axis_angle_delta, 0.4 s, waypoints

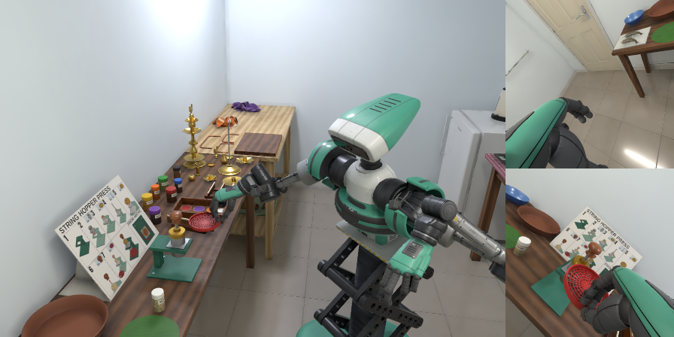R 530 -248 978, 22 -11 -97, 86 -45 25, 0, tips 15 39 124, 24 52 125, 6 54 125, -10 43 56, -22 42 51. L 373 416 1072, 1 0 -100, -98 -19 -1, 77, tips 15 -1 124, 24 -93 126, 6 -93 126, -10 -41 66, -21 -40 59. Base. Camera 1067 933 1748, -45 -79 -41, -87 50 0

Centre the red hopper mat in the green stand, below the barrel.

right position: 1.6 4.8 1.0; rotation: -0.10 -0.17 -0.98 8.3; thumb: 0.1 1.0 -0.3; index: -0.2 -0.4 -0.2; middle: 0.0 -0.5 -0.2; ring: 0.0 0.0 0.0; little: 0.0 0.0 0.0
left position: -0.1 0.0 -0.1; rotation: 0.04 0.42 -0.91 0.5; thumb: -0.1 0.0 0.0; index: 0.0 -0.1 0.0; middle: 0.0 0.0 0.0; ring: 0.0 0.0 -0.1; little: -0.1 -0.1 -0.1
base: 0.0 0.0 0.1
